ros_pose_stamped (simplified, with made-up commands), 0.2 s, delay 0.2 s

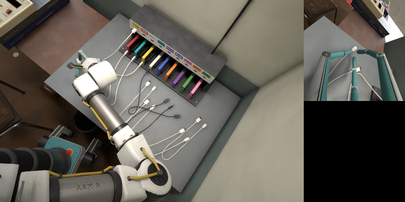R 499 -78 56, 33 64 -70, 94 -28 19, 19, tips 0 -16 199, 14 8 200, -14 8 200. Base. Camera 180 -464 841, 32 3 -95, 33 -94 8
pose: {position: {x: 0.4993, y: -0.0780, z: 0.0557}, orientation: {x: -0.715, y: -0.580, z: -0.358, w: 0.154}}
gripper: {position: 0.0194}
thumb: {thumb_x: 0.0000, thumb_y: -0.0160, thumb_z: 0.1994}
index: {index_x: 0.0139, index_y: 0.0083, index_z: 0.1998}
middle: {middle_x: -0.0138, middle_y: 0.0081, middle_z: 0.1996}
base: {forward: 0.0000, left: 0.0000, turn_left: 0.000}

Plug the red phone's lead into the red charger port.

pose: {position: {x: 0.5092, y: -0.0619, z: 0.0483}, orientation: {x: -0.721, y: -0.573, z: -0.359, w: 0.151}}
gripper: {position: 0.0114}
thumb: {thumb_x: 0.0000, thumb_y: -0.0146, thumb_z: 0.1992}
index: {index_x: 0.0115, index_y: 0.0070, index_z: 0.1997}
middle: {middle_x: -0.0125, middle_y: 0.0070, middle_z: 0.1994}
base: {forward: -0.0001, left: 0.0000, turn_left: 0.000}
